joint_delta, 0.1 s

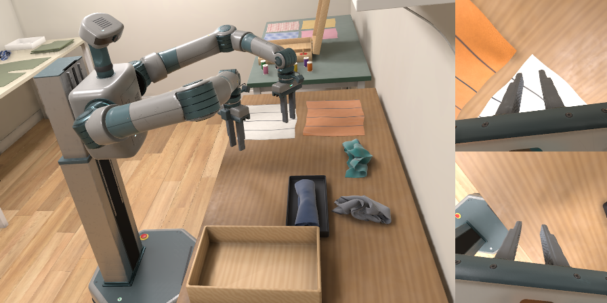R joints 109 22 -105 114 103 -77 42, 505 -42 115, 0 -1 -100, 72 -69 0, 39. L joints 101 32 -106 81 101 -82 3, 701 215 85, 0 -1 -100, -69 -72 1, 33. Torso joints 606. Base. Camera 711 -1421 895, -15 85 -50, 99 10 -13

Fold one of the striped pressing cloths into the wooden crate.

R502430494475503524638497 L498497497497500504579500 B500500500
